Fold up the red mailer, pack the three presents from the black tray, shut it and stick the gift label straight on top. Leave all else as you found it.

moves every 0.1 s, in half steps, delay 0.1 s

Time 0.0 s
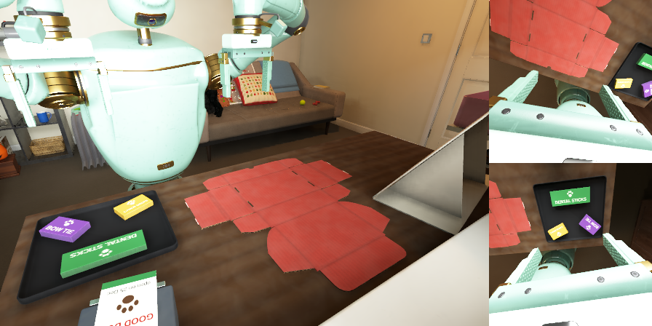C526 R426530364500600499419500441110e359499352 L505530411500600500419500442110e541484474

hold
B499503499
B497510497
R501498504 L501498504 B494519494
B491529491
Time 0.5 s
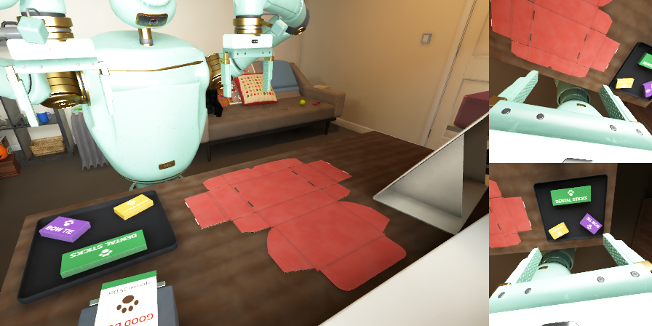C526 R427530366501600500419500441110e359500354 L506530412501600500418501442110e542484475

B488538488
B486544485
L500500502 B485549484
B484552483
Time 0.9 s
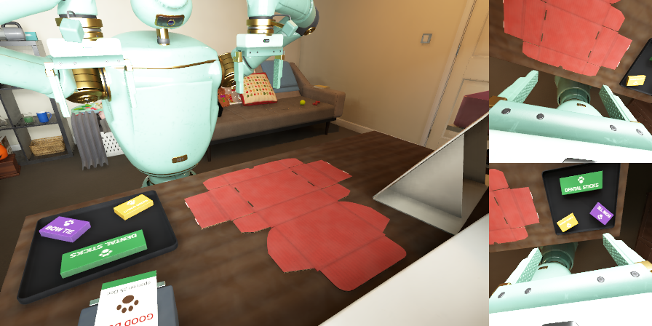C526 R433530380500600499417500444110e364500368 L514530423500600500416500445110e551484483

B483554483
B483553483
B485549484
R498500498 B487544486
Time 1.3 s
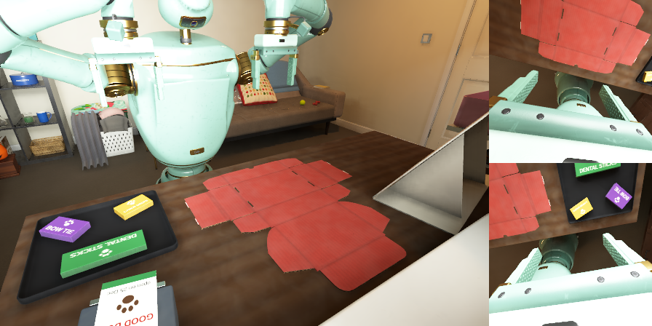C526 R443530398500600499414500449110e373500389 L526530437500600500414500449110e565484495

B488538488
B491529491
B494519494
B497509497
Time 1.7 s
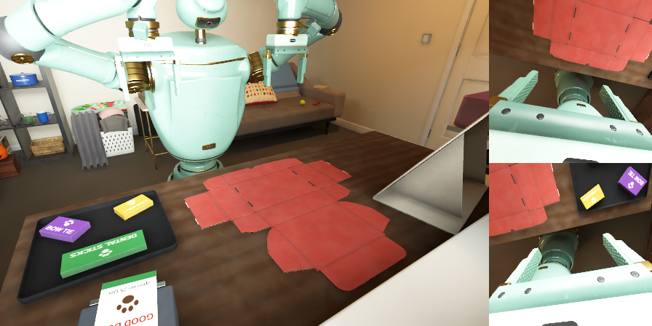C526 R449530409500600499413500451110e380499404 L534530446500600500412500452110e576484503

hold
hold
hold
hold
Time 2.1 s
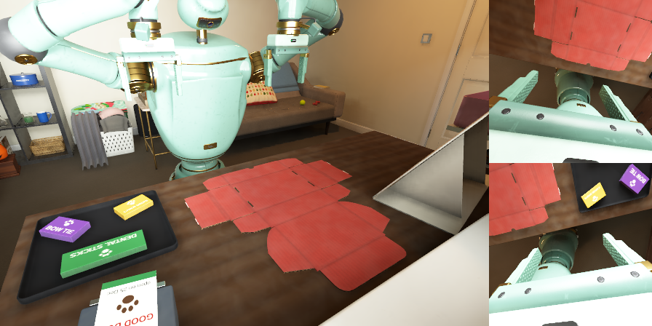C526 R449530410500600499412500452110e381499407 L534530446500600500412500453110e578484504

R486524522521506503497 L522522472493500497493
R474548541545514508491 L544544441488498494487
R471560554564524512500 L553556426487498495500
R473554563575530516494 L553554426484498493493
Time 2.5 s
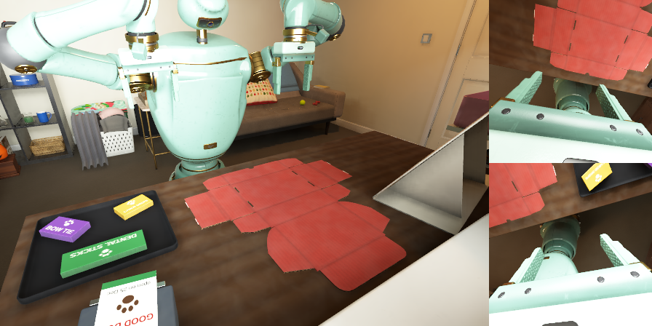C526 R446537415497598521409506459101e379504406 L540536438502600495412500452097e579488501

R487536560579536515500 L554552430482498494500
R509520549579542515494 L554552430482498494493
R540502530577548513500 L555552428484498493500
R565488514574552512495 L553552428484498491494
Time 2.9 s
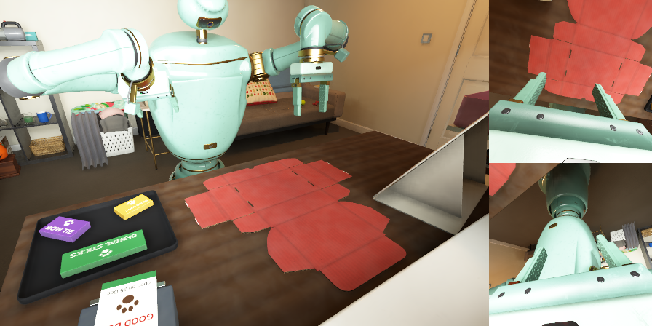C526 R446544426501570571401511491089e376519404 L551548423506599484413498451083e582499496

R587474496570558511500e520542489 L553552428482498492500
R606464480566562512496e521534491 L553552428482498494493
R621456462563564514500e528532489 L555552428484498493500
R624452449564564518496e530530489 L555552428482498492493
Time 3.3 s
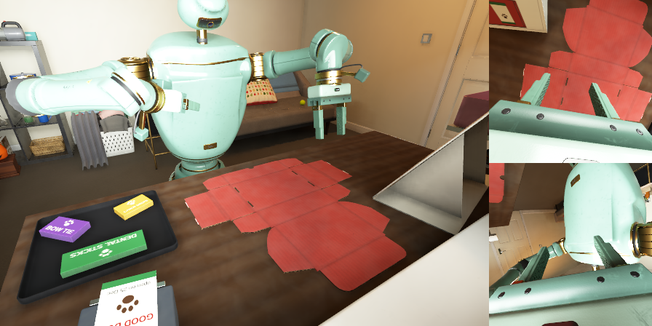C526 R465538424532530590406495535080e379528402 L562559407511596474414496450070e582510491

R623450435566562520500e530524489 L553552428482498492500
R618450424568560521497e531518491 L553550426482498494494
R612452415571558523500 L553550426482498494500
R602458409571554523497 L553548428482498492493
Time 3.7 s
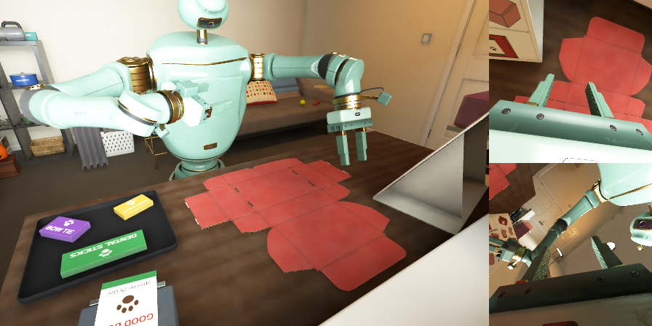C526 R491528410566497575431458559073e387533399 L574571392515592464414494449057e580520484

R596466400573552524500 L555550428482498492500
R587476396575550524500 L550546433484498493500
R578486392577548523500e529498493 L531528458488500494500
R570496392577546521496e529492493 L511508485
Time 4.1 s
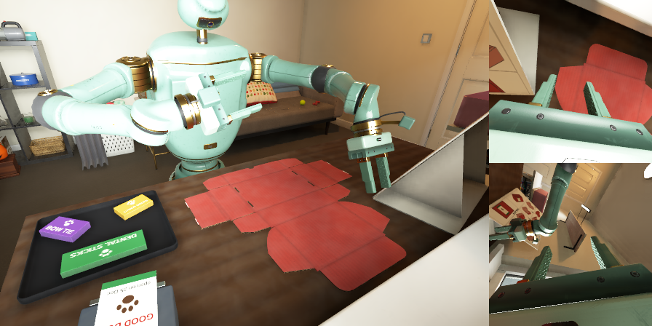C526 R511521389589480540462418544070e394536398 L584582378519587455415492448050e573529476

R562510394577544523500
R552528396579544523497
R540542397577548523500
R531554403575548522500
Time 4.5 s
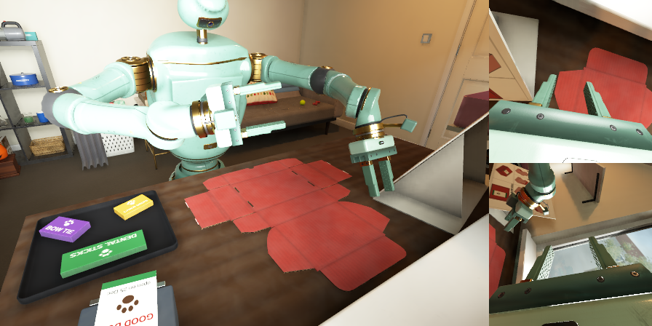C526 R523525366599484499484401498063e401534396 L585582377520586454414493449050e572531475

R520558409576548520500
R515556421575548514496
R507550433577546503500
R501544442577546495500
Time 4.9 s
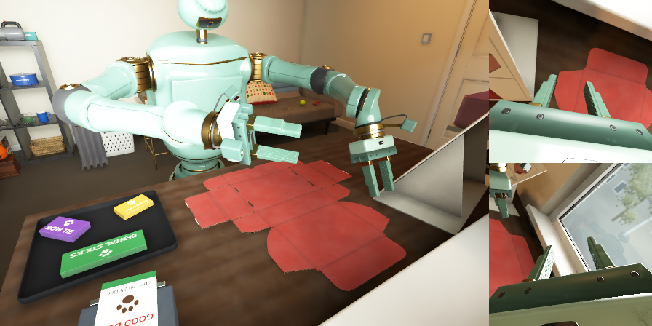C526 R528537348593507464487415449059e408532396 L585582377520586454414493449050e572531475

R496550456579546494500
R495556470579546494497
R496562482579546494500
R492568492578548499500
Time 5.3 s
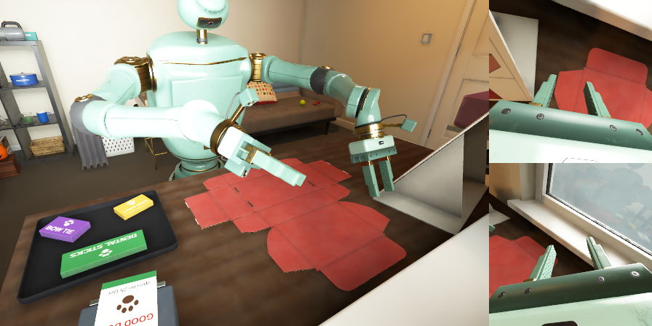C526 R527549339579529446461456419056e415538396 L585582377520586454414493449050e572531475

R484576504575550505500
R475580518573552512495e544490504
R464580531570556519500
R457570538563556525500
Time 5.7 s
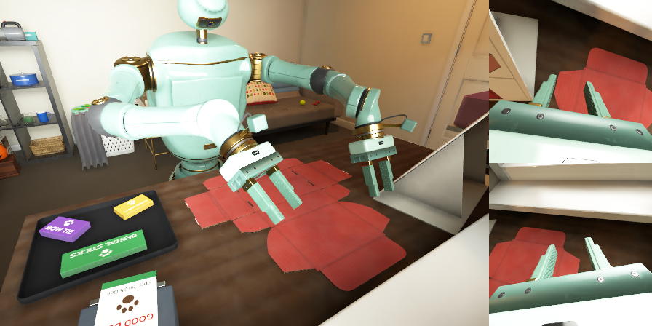C526 R523566340556563447432499427051e424540398 L585582377520586454414493449050e572531475

R459556538551548525500
R470542529537538520500
R497536497521524512500
R521530466505512503500
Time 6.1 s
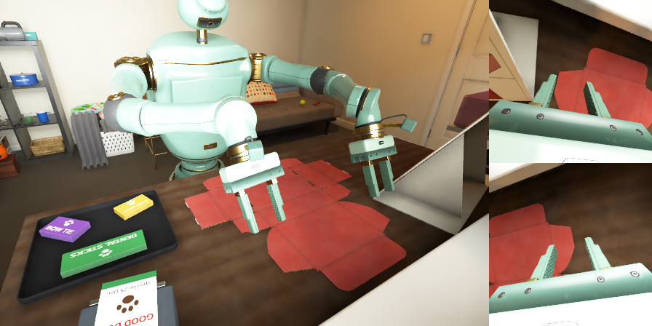C526 R516578347530586459412508453051e433538399 L585582377520586454414493449050e572531475

R522518470
R508504488
R500496498496500499500
hold
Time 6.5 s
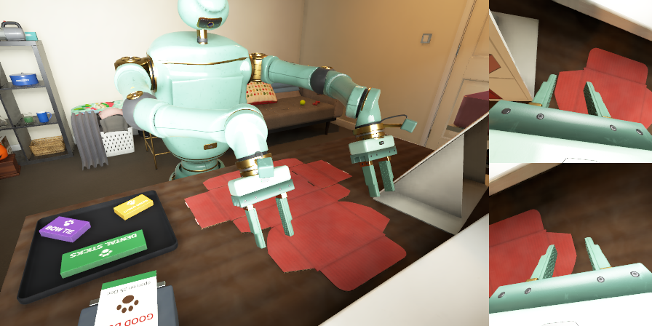C526 R520582342528587459410508457051e442537403 L585582377520586454414493449050e572531475

hold
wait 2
L498496502
R498496502
hold
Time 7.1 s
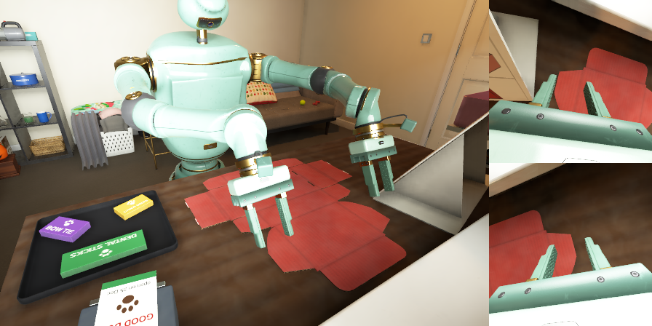C526 R520582342528586457410508457051e442538402 L585582377520586454414492449050e572531475

hold
hold
R510528506 L508540508
R519554510 L514578515
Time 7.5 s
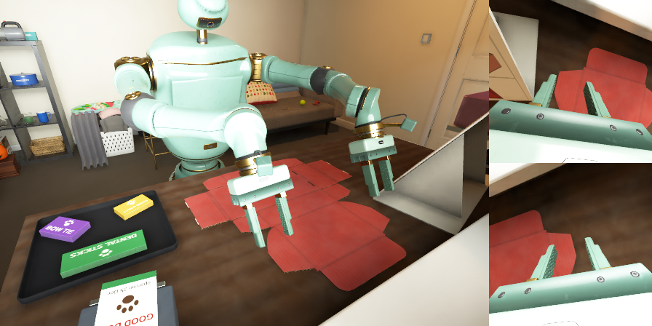C526 R520582342528586457410508457051e441538402 L585582377520586453414492449050e572530475

R516556509 L513576513
R505538505 L503544505
R496526501500500500500 L497526503
R498520500 L496518501
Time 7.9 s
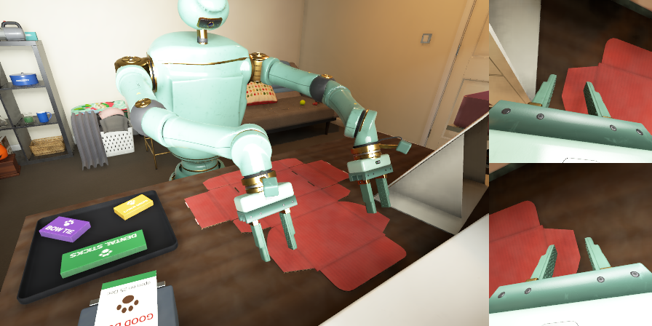C526 R522593343528586458410508457051e445542405 L587596379520586454414492449050e572538477

R500510502 L500512500
hold
hold
hold
